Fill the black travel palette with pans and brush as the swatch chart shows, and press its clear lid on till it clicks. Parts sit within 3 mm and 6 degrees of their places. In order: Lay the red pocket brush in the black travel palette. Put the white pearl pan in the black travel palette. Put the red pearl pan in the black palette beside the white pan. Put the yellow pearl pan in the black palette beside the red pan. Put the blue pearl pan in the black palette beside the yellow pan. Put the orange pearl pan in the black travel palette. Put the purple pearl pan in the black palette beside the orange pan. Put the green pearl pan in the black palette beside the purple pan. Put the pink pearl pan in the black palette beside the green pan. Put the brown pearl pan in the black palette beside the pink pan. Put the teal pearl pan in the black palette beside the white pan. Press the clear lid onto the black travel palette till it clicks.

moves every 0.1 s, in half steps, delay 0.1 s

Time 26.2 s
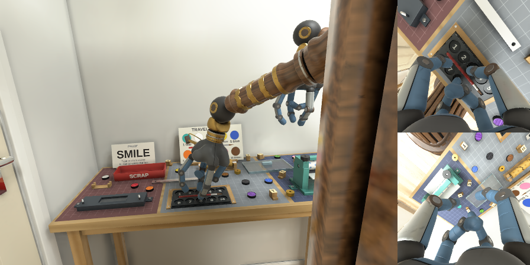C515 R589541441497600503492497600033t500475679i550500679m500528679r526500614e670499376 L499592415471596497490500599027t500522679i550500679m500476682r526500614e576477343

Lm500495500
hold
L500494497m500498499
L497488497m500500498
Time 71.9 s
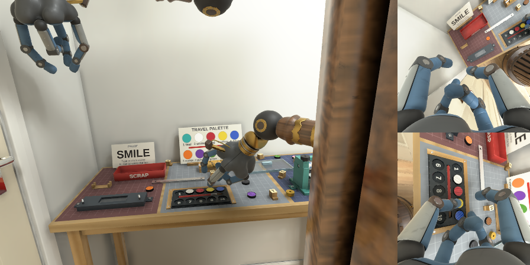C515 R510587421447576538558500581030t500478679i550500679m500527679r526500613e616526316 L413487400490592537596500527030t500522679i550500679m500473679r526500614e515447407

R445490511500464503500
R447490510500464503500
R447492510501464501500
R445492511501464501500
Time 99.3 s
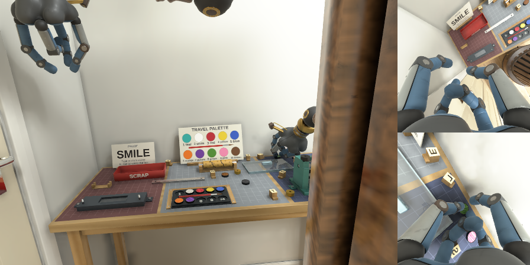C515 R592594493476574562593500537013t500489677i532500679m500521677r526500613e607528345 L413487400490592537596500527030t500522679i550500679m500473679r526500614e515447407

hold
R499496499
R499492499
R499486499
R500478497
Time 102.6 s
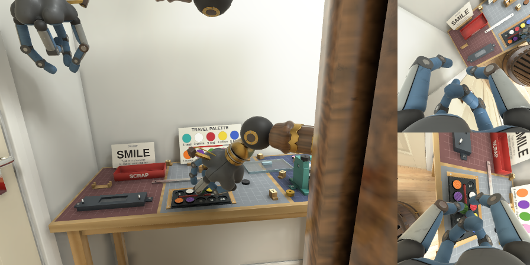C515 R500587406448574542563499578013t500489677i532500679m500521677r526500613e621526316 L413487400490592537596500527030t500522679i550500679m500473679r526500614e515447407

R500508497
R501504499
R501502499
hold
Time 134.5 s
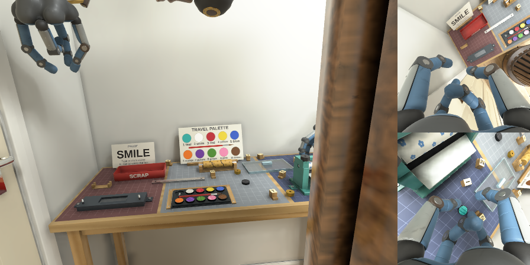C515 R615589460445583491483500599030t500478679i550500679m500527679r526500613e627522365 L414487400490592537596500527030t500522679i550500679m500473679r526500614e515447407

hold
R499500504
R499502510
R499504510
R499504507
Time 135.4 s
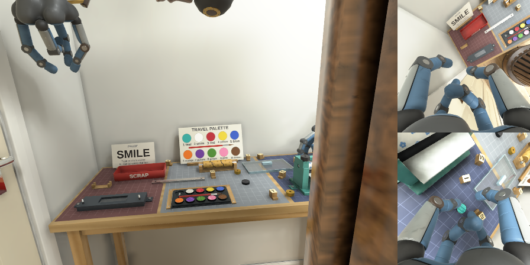C515 R615592463445583491483500599030t500478679i550500679m500527679r526500613e628521368 L414487400490592537596500527030t500522679i550500679m500473679r526500614e515447407

R500510497
R499504499
hold
hold
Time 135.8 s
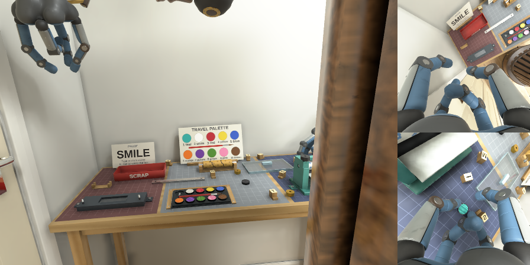C515 R615594463445583491483500599030t500478679i550500679m500527679r526500613e628521369 L414487400490592537596500527030t500522679i550500679m500473679r526500614e515447407

hold
Rt500505499m500497500
Rm500494497
Rt500505499
Rt500505499m500494497
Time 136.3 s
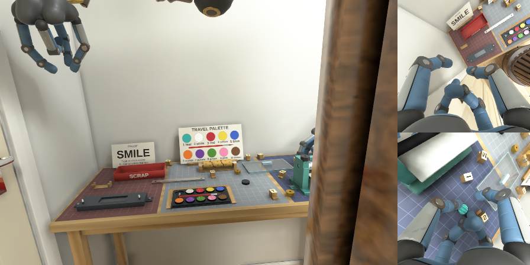C515 R615594463445583491483500599021t500483678i550500679m500523677r526500613e628521369 L414487400490592537596500527030t500522679i550500679m500473679r526500614e515447407

Rt500505499m500495498
Rt500506498
Rt500505499m499496498
Rt500505499m499496498
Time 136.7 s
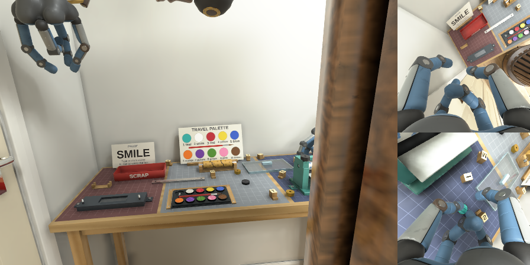C515 R615594463445583491483500599013t500488677i550500679m500520676r526500613e628521369 L414487400490592537596500527030t500522679i550500679m500473679r526500614e515447407

hold
Rt500507497
hold
Rt500506497m500494498
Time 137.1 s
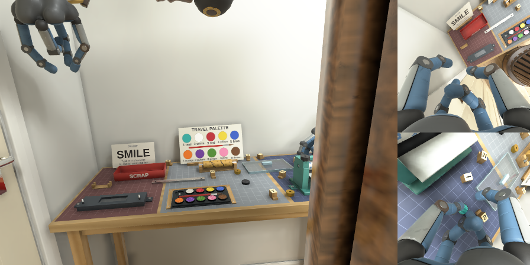C515 R615594462445583491483500599012t500489678i550500679m500521676r526500613e628521369 L414487400490592537596500527030t500522679i550500679m500473679r526500614e515447407

Rm500493497
hold
R499496499
R499492499
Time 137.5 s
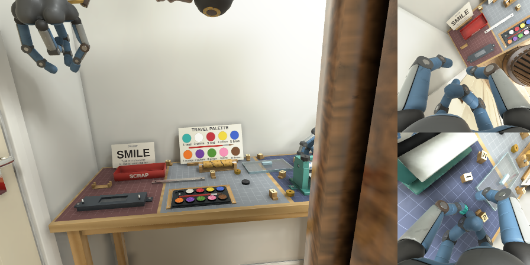C515 R615594463445583491483500599012t500490677i550500679m500521677r526500613e628521369 L414487400490592537596500527030t500522679i550500679m500473679r526500614e515447407

R499488499
R498480496
R497470494
R491452495500502500500
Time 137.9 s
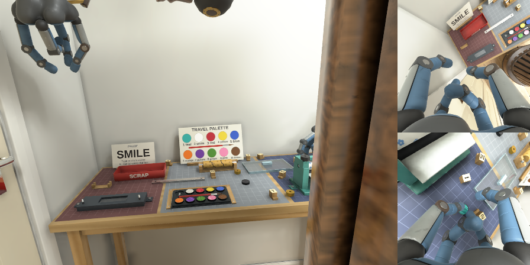C515 R615591462445583491483500599012t500490678i550500679m500521677r526500613e628521368 L414487400490592537596500527030t500522679i550500679m500473679r526500614e515447407

R481434493500504500500
R463422487500506500500
R444420480500510500500
R424428475499514501500
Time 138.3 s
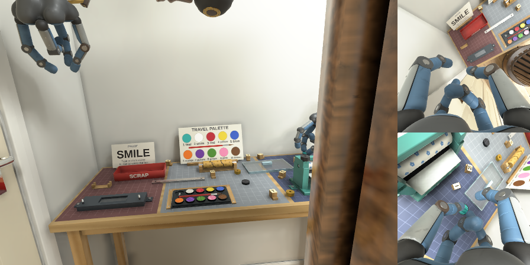C515 R610577461445583493488500599012t500490678i550500679m500521677r526500613e625523364 L414487400490592537596500527030t500522679i550500679m500473679r526500614e515447407

R410442470499516501500
R403458466499518501500
R400468466499520501500
R396478465500520503500
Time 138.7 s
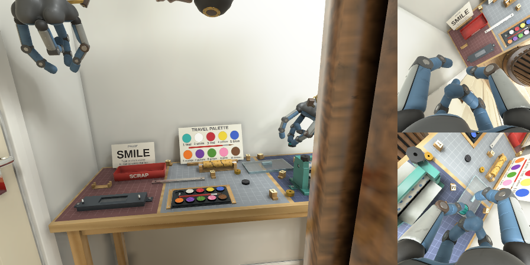C515 R591565455445584500501500600012t500490678i550500679m500521677r526500613e615526354 L413487400490592537596500527030t500522679i550500679m500473679r526500614e515447407

R396486465501520501500
R396492465501520501500
R396496465500520503500
R396500465499518501500e457500446
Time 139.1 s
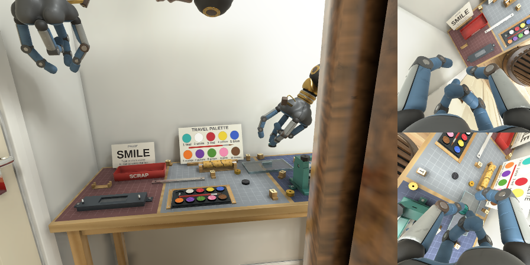C515 R568563448446583509517500599012t500490677i550500679m500521677r526500613e605528341 L413487400490592537596500527030t500522679i550500679m500473679r526500614e515447407

R397504466500518500500e459498447
R399506468501520501500
R397512463501520501500
R399514465501520501500
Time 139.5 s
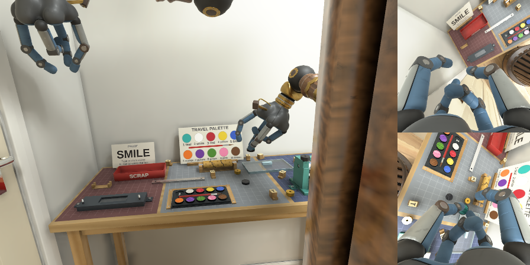C515 R546564441447583517531501595012t500490677i550500679m500521677r526500613e597528329 L413487400490592537596500527030t500522679i550500679m500473679r526500614e515447407

R399516465501518501500
R400520466501518501500
R400522466501518501500
R400524466501518499500e484494479
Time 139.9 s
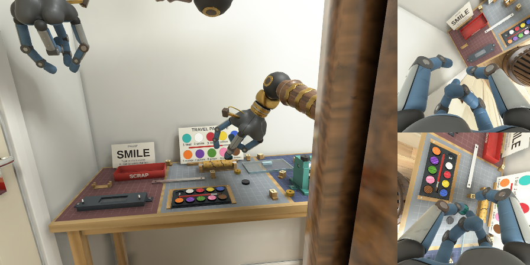C515 R524568433450583524544501590012t500490677i550500679m500521677r526500613e592526320 L413487400490592537596500527030t500522679i550500679m500473679r526500614e515447407

R400528466501518499500
R401532467501516501500
R404534467501516501500
R409538469501514501500
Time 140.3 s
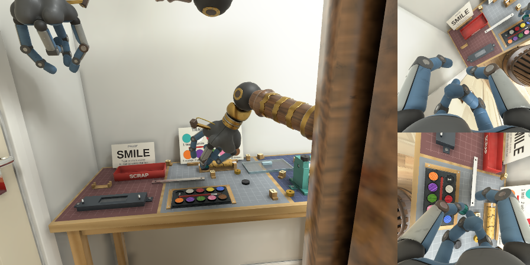C515 R502574427454583530555500583012t500490677i550500679m500521677r526500613e590526317 L413487400490592537596500527030t500522679i550500679m500473679r526500614e516447407

R413542470501512501500e498504531
R427542475501508501500e501506540
R444540480501504501500e507506545
R469534490
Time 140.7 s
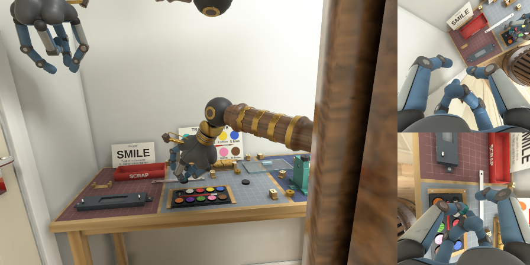C515 R483583421457583534562500579012t500490677i550500679m500521677r526500613e589526323 L413488400490592537596500527030t500522679i550500679m500473679r526500614e516447407

R489526495
R500518497
R503510497500500500500
R504504498
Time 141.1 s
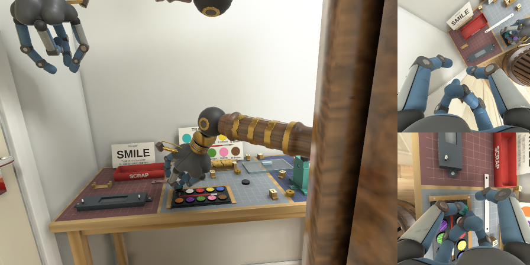C515 R480588419456583535562500578012t500490677i550500679m500521677r526500613e590527327 L413487400490592537596500527030t500522679i550500679m500473679r526500614e515447407

R503502500
hold
R506500500
hold
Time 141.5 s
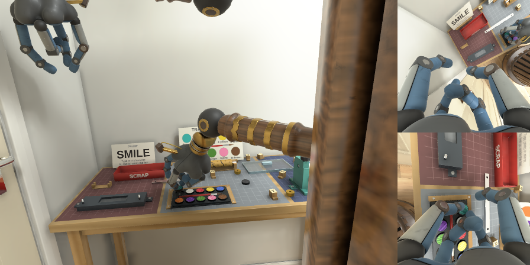C515 R480589420457583535562500578012t500490677i550500679m500521677r526500613e590527328 L413487400490592537596500527030t500522679i550500679m500473679r526500614e515447407

R503498497
hold
hold
R506502497
R508508497
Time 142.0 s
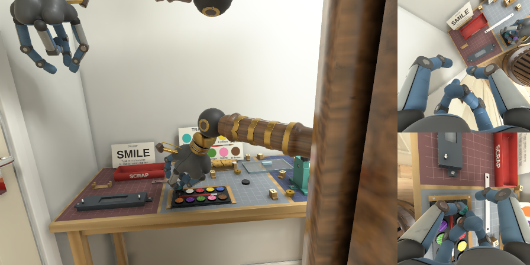C515 R480589420457583535562500578012t500490677i550500679m500521677r526500613e590527328 L413487400490592537596500527030t500522679i550500679m500473679r526500614e515447407

R507510498
R503510497
R503508497
R504506498
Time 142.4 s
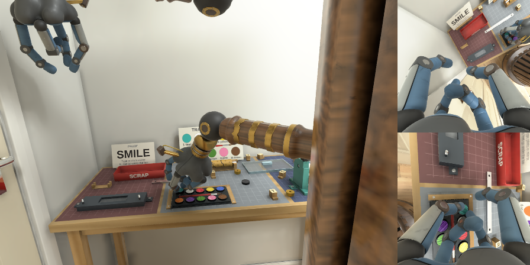C515 R481591420457583535562500578012t500490677i550500679m500521677r526500613e590527327 L413487400490592537596500527030t500522679i550500679m500473679r526500614e515447407

R504504498
hold
R503500497
hold
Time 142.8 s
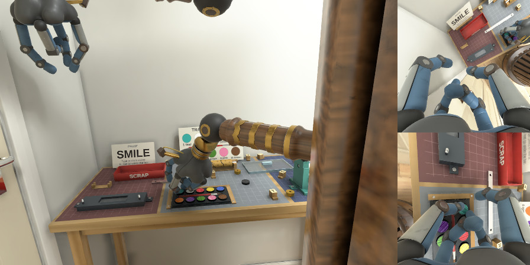C515 R481592420457583535562500578012t500490678i550500679m500521677r526500613e590527327 L413487400490592537596500527030t500522679i550500679m500473679r526500614e515447407

hold
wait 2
R504498498
R507498498
hold
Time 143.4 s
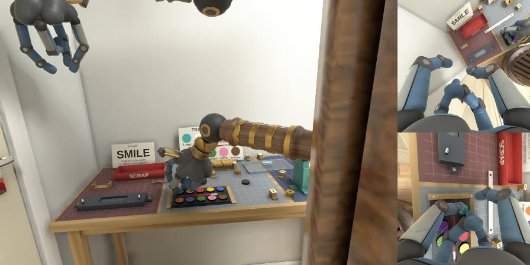C515 R481593420457583535562500578012t500490678i550500679m500521677r526500613e590527327 L413487400490592537596500527030t500522679i550500679m500473679r526500614e515447407

hold
hold
Rt500497500i504500500m500503500
hold
Rt500496500i504500500
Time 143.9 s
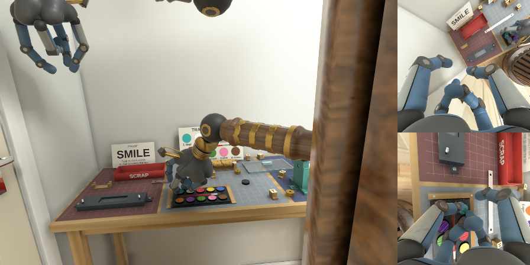C515 R481592420456583535562500578012t500489678i550500679m500521676r526500613e590527326 L413487400490592537596500527030t500522679i550500679m500473679r526500614e515447407

Rt500496500i505500500m500503500
Rt500496500m500505502
Rt500496500i505500500m500504502
Rt500495501m500502502
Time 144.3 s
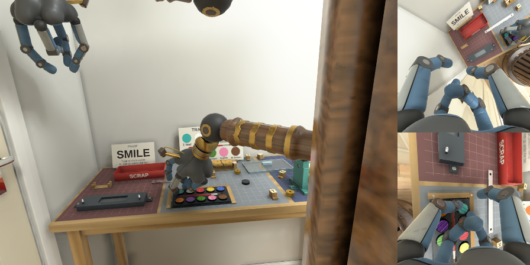C515 R481593420457583535562500578022t500484678i556500679m500525677r526500613e590527326 L413487400490592537596500527030t500522679i550500679m500473679r526500614e515447407

Rt500495501
R503500497
Ri501500500
hold
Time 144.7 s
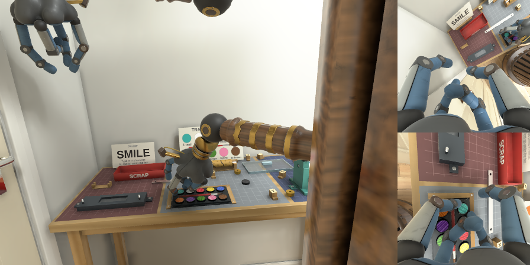C515 R481593420457583535562500578030t500478679i559500679m500527679r526500613e590527326 L413487400490592537596500527030t500522679i550500679m500473679r526500614e515447407

hold
R501492499
R501486499
R506478500
R513470501500502500500
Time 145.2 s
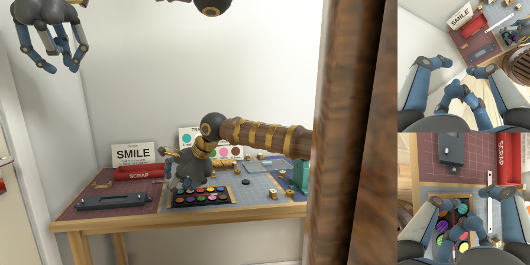C515 R481591420457583535562500578030t500478679i560500679m500527679r526500613e590527326 L413487400490592537596500527030t500522679i550500679m500473679r526500614e515447407

R532462513500510500500
R553458525499516499500
R573460536499522499500
R588464544499526499500
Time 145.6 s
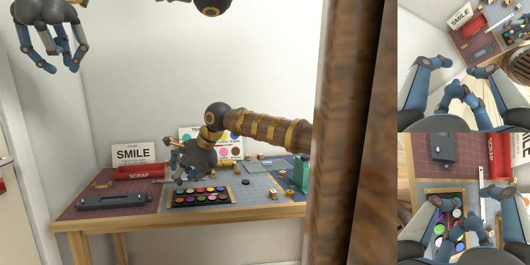C515 R488584423459583537567500574030t500478679i560500679m500527679r526500613e588526321 L413487400490592537596500527030t500522679i550500679m500473679r526500614e515447407

R593472547497528497500
R596476550498528496500
R598480551498528496500
R598484551499530499500
